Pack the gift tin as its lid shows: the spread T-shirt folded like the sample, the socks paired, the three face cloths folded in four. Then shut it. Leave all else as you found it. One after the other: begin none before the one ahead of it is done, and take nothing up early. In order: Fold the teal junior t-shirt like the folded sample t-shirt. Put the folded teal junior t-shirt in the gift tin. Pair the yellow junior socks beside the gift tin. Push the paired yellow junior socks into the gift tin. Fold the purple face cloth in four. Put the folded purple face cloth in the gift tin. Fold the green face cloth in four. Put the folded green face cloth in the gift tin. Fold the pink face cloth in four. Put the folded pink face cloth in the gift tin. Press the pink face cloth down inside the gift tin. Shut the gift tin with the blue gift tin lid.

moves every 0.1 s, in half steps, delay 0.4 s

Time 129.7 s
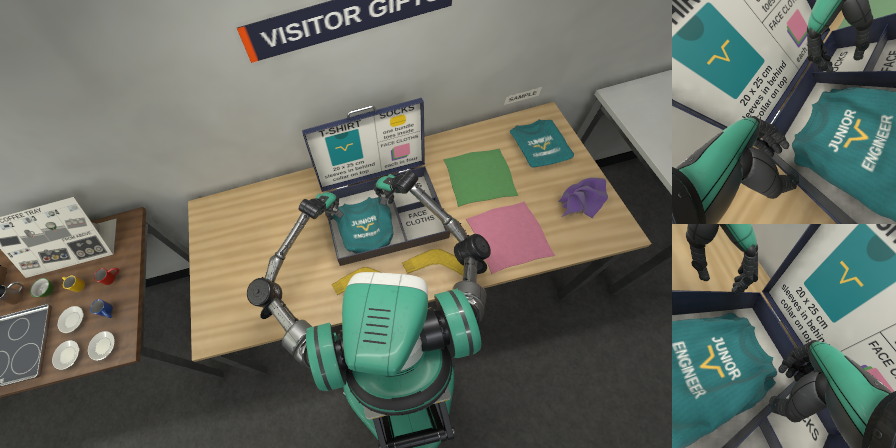C560 R490831460500600499432501574038t515521625i521573625m504573625r487574621l472576609e564818391 L440831448501600499470500405038t515480625i521427625m504426625r488426621l472424609e390798355

R480530527502504501500 L506532534503496500500
R480534530500506500500 L505534535503494500500
R483536530500506500500 L505536535500494500500
R485538524 L503538531500496500500
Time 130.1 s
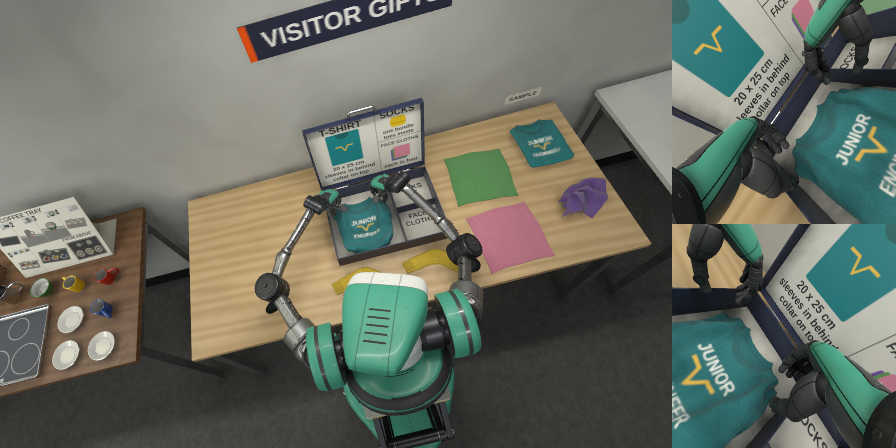C560 R485838465499600498435501576038t515521625i521573625m504573625r487574621l472576609e558818393 L442837456502600499474499403038t515480625i521427625m504426625r488426621l472424609e396801360

R489540519502504501500 L502540523
R495540512 L501538511502498501500
R499534502 L500532503
R502532501r500503500 L499526502
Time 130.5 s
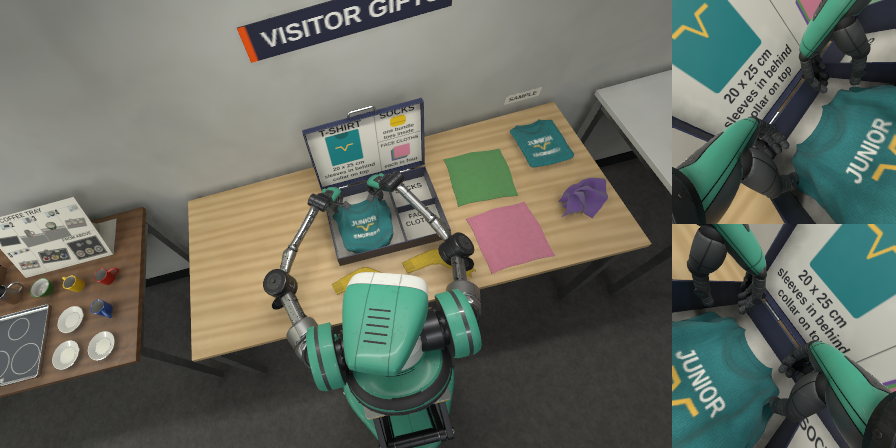C560 R481845472499600498438501578038t515521625i521573625m504573625r487574621l472576609e551819393 L443845463502600499477499403038t515480625i521427625m504426625r488426621l472424609e403803364

R502530504r500503500 L499522504
R501516506r499504500
L499504502
Rr498506501
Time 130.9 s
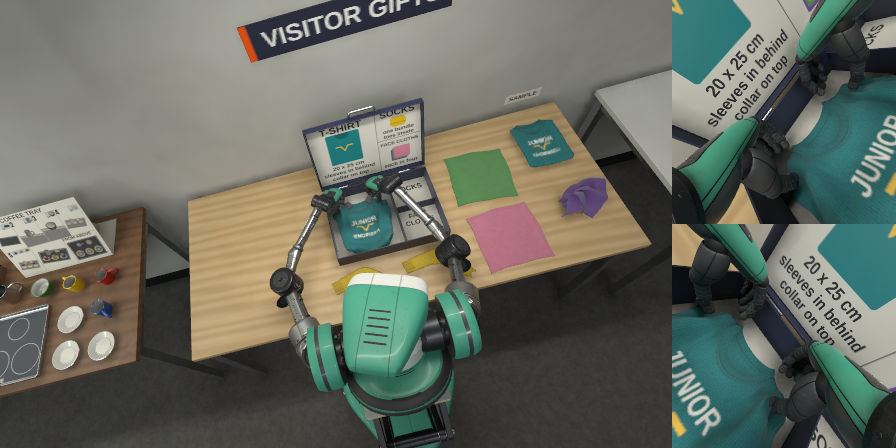C560 R480852473498600500439499579037t515521625i521573625m504573625r488571621l472576609e551821392 L443852465501600500478500402038t515480625i521427625m504426625r488426621l472424609e405806364

Rr498507501
hold
Rr498506500
Rr498506500
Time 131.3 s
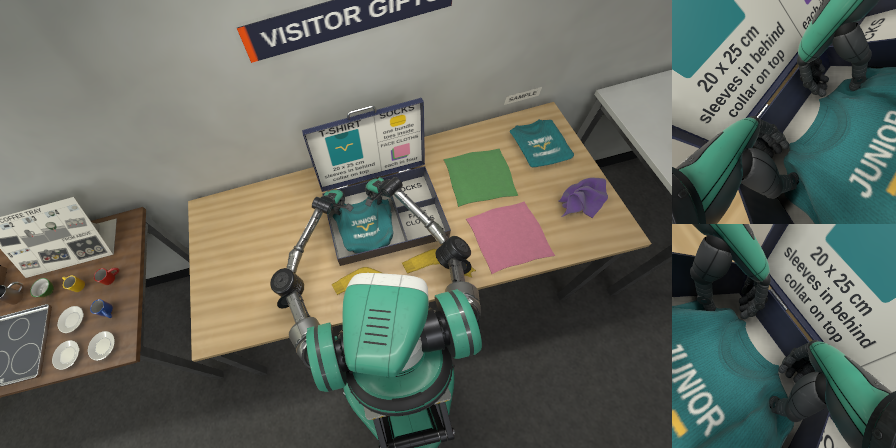C560 R480854473498600500439499579038t515520625i521573625m504573625r488571621l472576609e551822392 L443854465501600500478500402038t515480625i521427625m504426625r488427621l472424609e405807364

Rr498507500 L499502504
Lr500499500
Rr498507499
L500502503
hold
R502502504 L502504501r499499500
R502506501 L500506500
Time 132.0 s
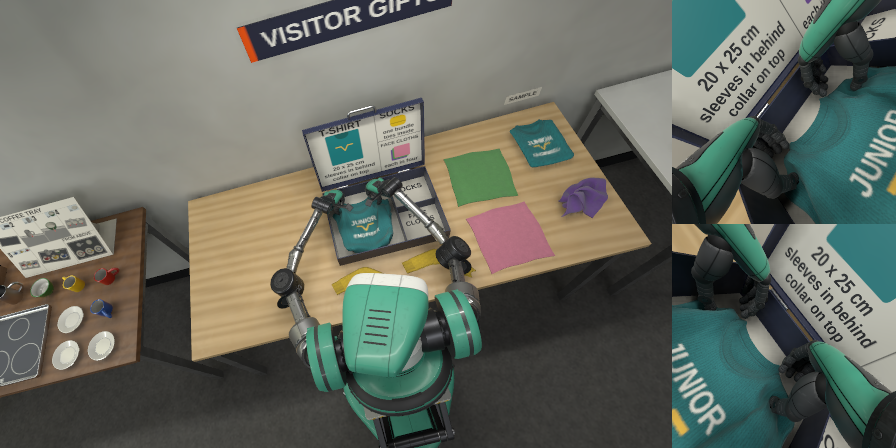C560 R480855473498600500439499579038t515520625i521573625m504573625r487573621l472576609e551822392 L443854465501600500478500402038t515480625i521427625m504426625r488426621l472424609e405807364

R504508498 L501508498
R504510495 L500508497r500501500e494496498
R503508497 L500506497
Rr500501501
R501504498r501499501 L501502498
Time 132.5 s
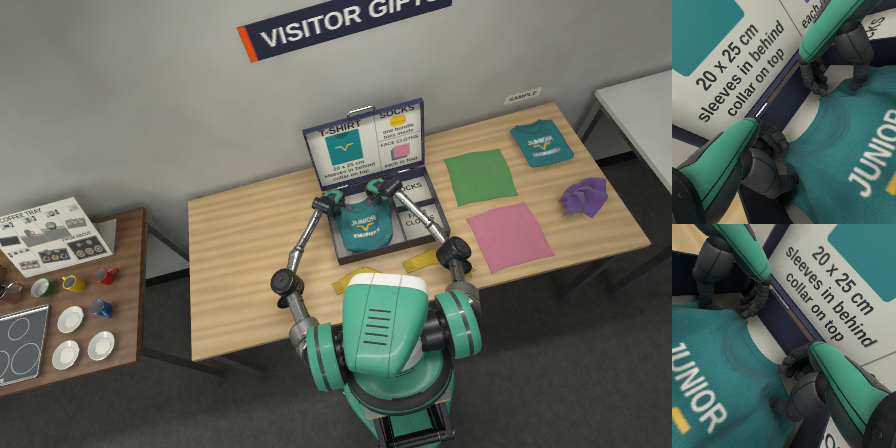C560 R480855473498600500439499579037t515520625i521573625m504573625r487577621l472576609e552823392 L443855465501600500478500402038t515480625i521427625m504426625r487425621l472424609e405808364

Rt501499499r501498501
Rr501496500
Rr501496500
Rt500498500 Lt500500499
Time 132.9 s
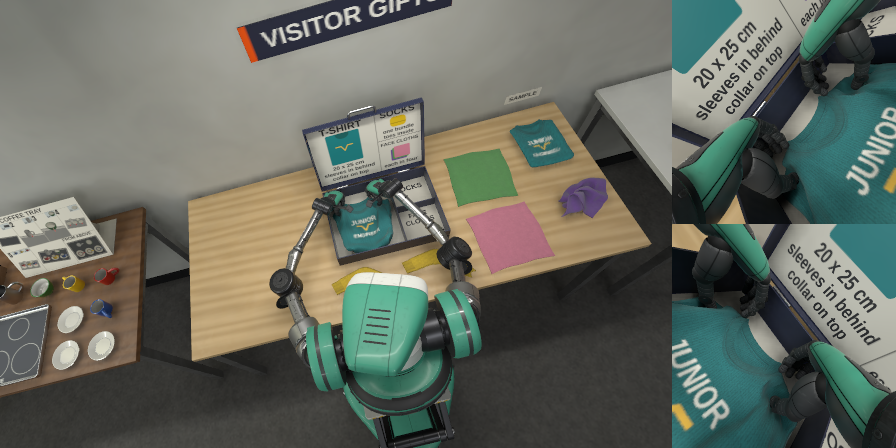C560 R480856472498600499439500579037t515521625i521573625m504573625r486579622l472576609e552823391 L443856465501600500478500402038t515480625i521427625m504426625r487426621l472424609e404807364

L501498498
Rt500498501i500501500
hold
hold
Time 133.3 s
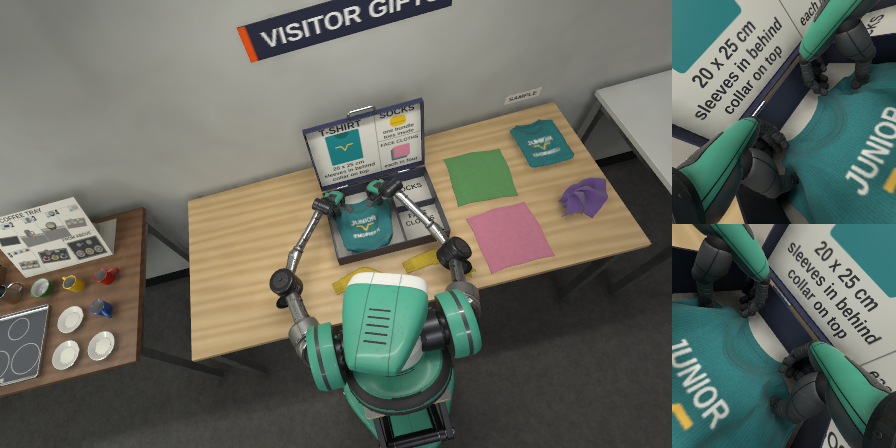C560 R480856472498600499439500579037t515521624i521573625m504573625r488574622l472576609e552823391 L443856465501600500478500402038t515480625i521427625m504426625r487426621l472424609e404807364

R501504498 L500502500
R501508498 L501506498
hold
L500502500
Lt501500501
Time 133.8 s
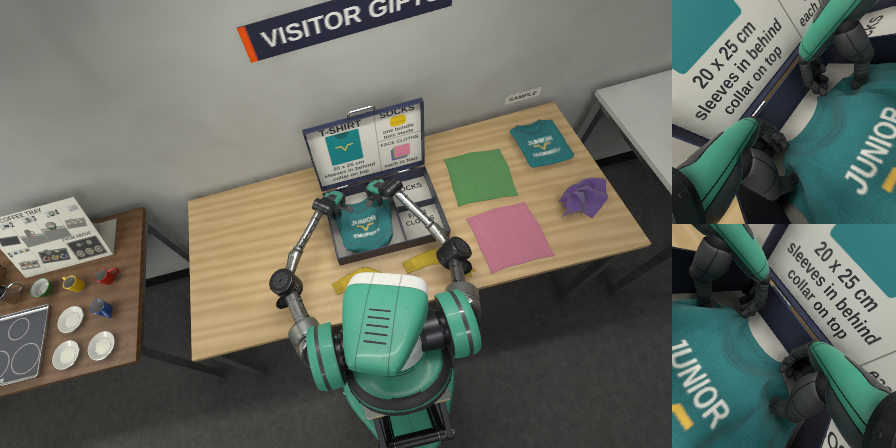C560 R480856472498600499439500579038t515520624i521574625m504573625r488574622l472576609e552823391 L443856465501600500478500402038t515480624i521427625m504426625r487426621l472424609e404807364

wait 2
L500504500
Rt501498501 L500506500t500501500
hold
Lt501501500
